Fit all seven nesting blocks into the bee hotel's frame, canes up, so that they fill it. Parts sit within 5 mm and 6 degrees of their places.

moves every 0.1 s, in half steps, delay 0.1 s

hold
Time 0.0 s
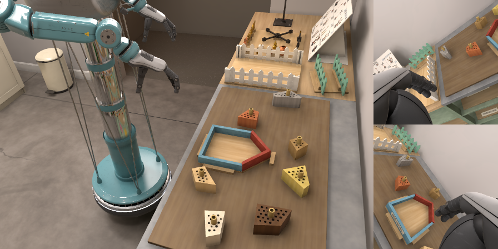C539 R466634460500600499600500500096t515488623i524605624m506606625e374563454 L461636557500600500400500501096t515512623i524395624m506394625e405592624

hold
Li501500500
Li502500500m501500500
Lm502500500
hold
hold
Li501500500
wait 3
Ri501500500
Ri502500500m501500500
Rm502500500
Rm502500500
hold
Ri501500500
hold
hold
Le512498505
Le533496514
Le545494519
Le543494516
hold
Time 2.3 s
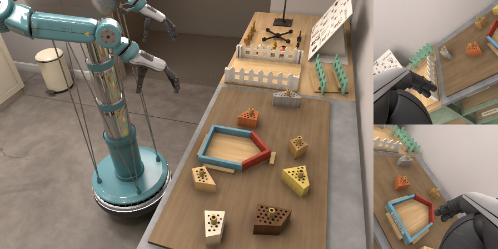C539 R466634460500600499600500500096t515488623i524605624m506606625e374563454 L461636557500600500400500501096t515512623i524395624m506394625e412591627

hold
hold
B501498498
B506491493
B512480485
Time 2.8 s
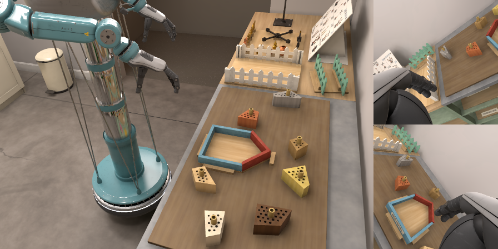C539 R466633459500600499600500499096t515488623i524605624m506606625e374563452 L461636557500600500400500501096t515512623i524395624m506394625e415591626

B518470477
B522461471
B526454466
B529449462
B531446459
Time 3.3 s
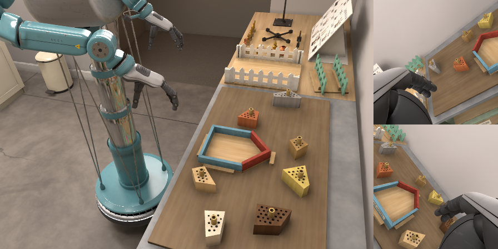C539 R465634431500600499599500489096t515488623i524605624m506606625e372563432 L471636529500600500401500512096t515512623i524395624m506394625e433591600

B531445458
B531446459
B529449461
B526453465
B523459470
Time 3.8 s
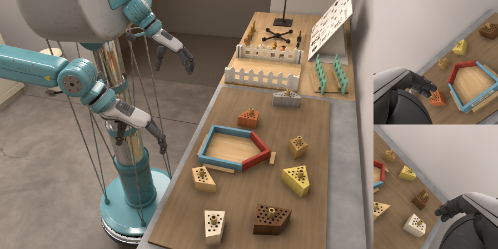C539 R458634390500600500596500473096t515488623i524605624m506606625e366563407 L479636486500600500404500527096t515512623i524395624m506394625e452591563

B519468475
B513477482
B507487490
hold
hold
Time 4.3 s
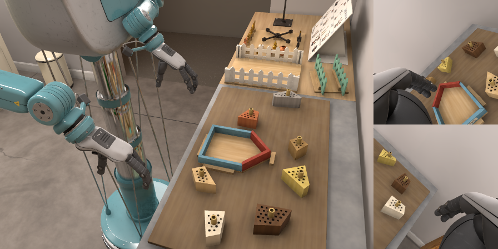C539 R453634372500600500594500466096t515488623i524605624m506606625e363563397 L480636465500600500406500534096t515512623i524395624m506394625e458591548

hold
hold
hold
hold
hold
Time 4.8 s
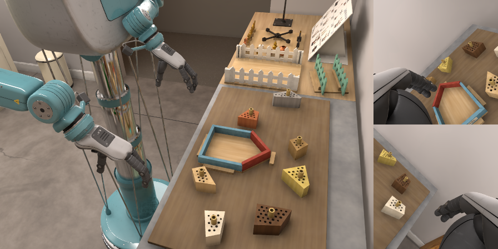C539 R453634373500600500594500466096t515488623i524605624m506606625e363563398 L480636466500600500406500534096t515512623i524395624m506394625e458591549

hold
E505500
E526500
E558499
E591499
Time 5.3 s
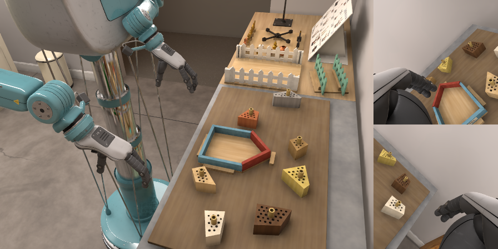C539 R453634373500600500594500466096t515488623i524605624m506606625e363563398 L480636466500600500406500534096t515512623i524395624m506394625e458591549

E611498
E614498
E598499
E567499
hold
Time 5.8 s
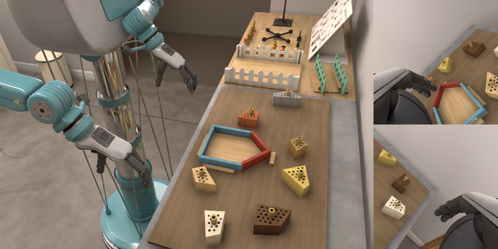C539 R453634373500600499594500466096t515488623i524605624m506606625e363563398 L480636466500600500406500534096t515512623i524395624m506394625e458591549

hold
hold
hold
hold
hold
R517500511500496500500t500501500i500497501m500499500 L516500520500502500500t500499500i500503501m500501500
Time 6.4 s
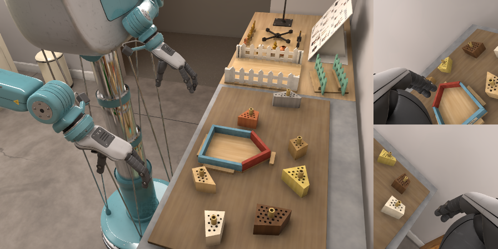C539 R453634373500600499594500466096t515488623i524605624m506606625e363563398 L480636466500600500406500534096t515512623i524395624m506394625e458591549

R537502521500492500500t500506501i500490501m500493500 L534500543500504500500t500494501i500510501m500507500
R557504535500488500500t500511501i500485501m500488500 L554500568500506500500t500489501i500515501m500512500
R571504543500486500500t500515501i500488500m500488500 L564500583500508500500t500485501i500512500m500512500
R576504545500484500500t500513500i500490500m500488500 L568500588500508500500t500487500i500510500m500512500e544478595
R575504543500484500500t500512500i500489500m500488500 L570500588500508500500t500488500i500511500m500512500e546470592
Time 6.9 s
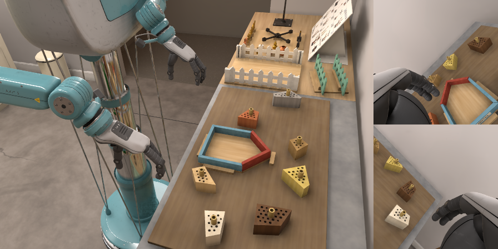C539 R468635382500600499597500477072t515503624i524589626m506592625e374570397 L493636484500600500408500539072t515497624i524411626m506408625e466589568

R573506544502484499500t500513500i500489500m500488500 L570500588500508500500t500487500i500511500m500512500e539464590
R572506542502484499500t500506500i500495500m500488500 L570500590500508500500t500494500i500505500m500511500e534458588
R562504537502486499500t500504500i500495500m500495500 L570500590500508500500t500496500i500505500m500505500e532452584
R545502526500490500500t500503500i500497500m500496500 L570500590500508500500t500497500i500503500m500504500e528446579
R524500515t500503500 L568500588500508500500e524442572
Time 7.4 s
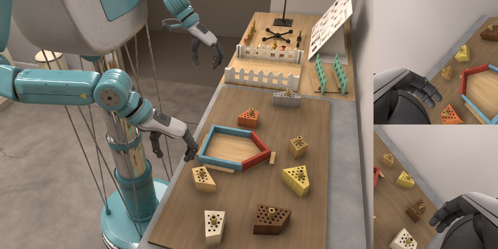C539 R484636391500600500599500489050t515513624i524578626m506579625e390576398 L510636505500600500411500545050t515487624i524422626m506421625e475577591

R508500504499498498500i500498500m500498500 L568500588500508500500i500502500e522440567
Rt500510499i499494499m500494499 L568500588500508500500t500490499i499506499m500506499
R498500501t500501500i500500499m501500500 L568500590500508500500t500498500i500501500m500501500
Ri500502500m500501500 L570500590500508500500i500498500
L569500586500508500500t500504500
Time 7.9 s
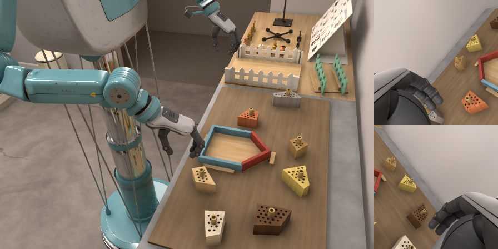C539 R486636393500600500600500491042t515519624i524575625m507576625e390577398 L530636531500600500415500553041t515481624i524425625m506425625e480561606

Rm500501500 L557500571500506500500
L543500555502504499500
L523500530
hold
L500500500500500500500
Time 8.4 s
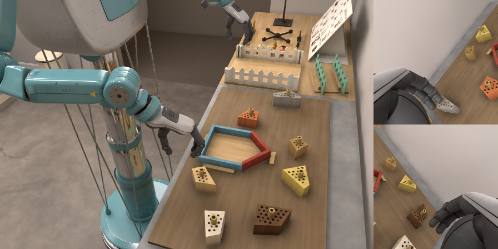C539 R486636393500600500600500491045t515517624i524577625m506577625e390577398 L540636543500600500417500556045t515483624i524423625m506424625e482554610

hold
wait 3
Re499506498 Le503498503
hold
Re499510496 L500498500e502504506
Re498510494 Le500506506
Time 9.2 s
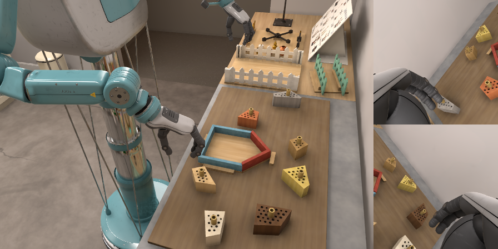C539 R486636393500600500600500491045t515517624i524577625m506577625e390578397 L540636543500600500417500556045t515483624i524423625m506424625e483554610

Re498514494 Le500508506
R499498498e498512494 Le502506506
Re500514494 Le502508506
Re499516492 Le501510508
Re499520492 Le501512508
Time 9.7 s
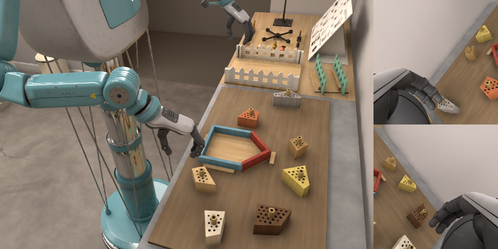C539 R486636392500600500600500491045t515517624i524577625m506577625e389582396 L540636543500600500417500556045t515483624i524423625m506424625e483557612

Re499520492 Le501512508
Re500522489 Le501512508
R500498500e500522489 Le501512510
Re500524489 Le501514510
Re502524489 Le501514510
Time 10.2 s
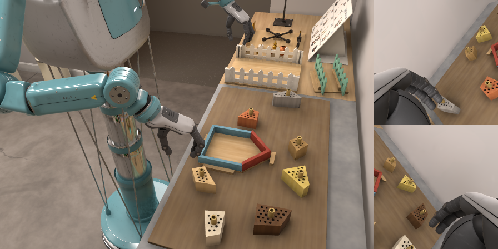C539 R486636393500600500600500490045t515517624i524577625m506577625e389588393 L540636543500600500417500556045t515483624i524423625m506424625e483560614

Re502526489 Le501516508
Re504528488 L500498500e501518508
Re503528486 Le501520508
Re505528485 Le501520508
Re505528485 Le501518508
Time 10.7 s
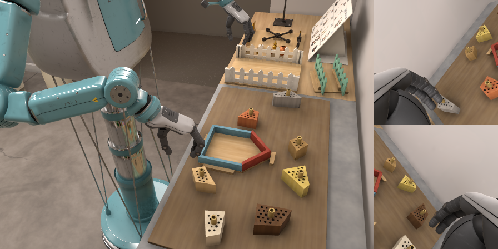C539 R486636392500600500600500490045t515517624i524577625m506577625e389595390 L540635543500600500417500556045t515483624i524423625m506424625e483565616

Re508530487 Le501520508
Re507530485 Le501520508
Re509530484 Le501522508
Re509530484 Le500524506
Re512530485 Le500524506
